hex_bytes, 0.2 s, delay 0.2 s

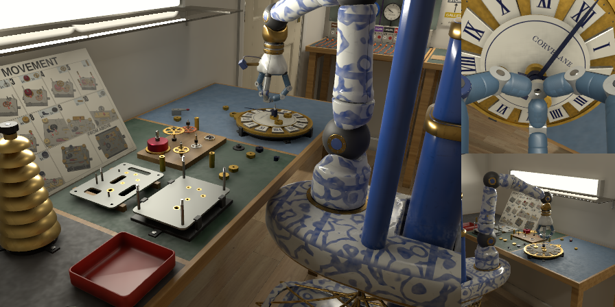R 129 397 1267, -1 100 1, 37 0 93, 14, tips 0 -15 132, 13 7 132, -14 7 132. Base. Camera 1269, 1 41 91, 100 -2 0

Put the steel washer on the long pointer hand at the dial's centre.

7F5805805800800800FFF800800800800800800800800800800800800
